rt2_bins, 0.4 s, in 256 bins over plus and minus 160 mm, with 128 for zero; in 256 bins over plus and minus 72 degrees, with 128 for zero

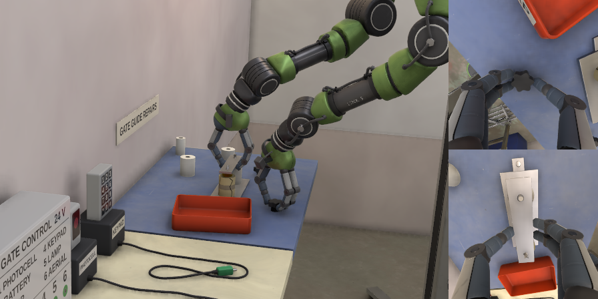R 465 10 79, -3 0 -100, -100 0 3, 27, tips 0 -22 145, 12 23 147, -12 22 147. L 334 115 23, 0 0 -100, 83 -56 0, 31, tips 0 25 144, 12 -24 146, -12 -23 146. Base. Camera 161 1812 633, 17 -95 -27, -98 -19 4

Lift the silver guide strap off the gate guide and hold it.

0 128 128 128 128 128 128 235 128 146 117 128 113 121 128 114 121 128 128 128 128 128 128 150 128 135 129 128 122 129 128 120 129 128 128 128
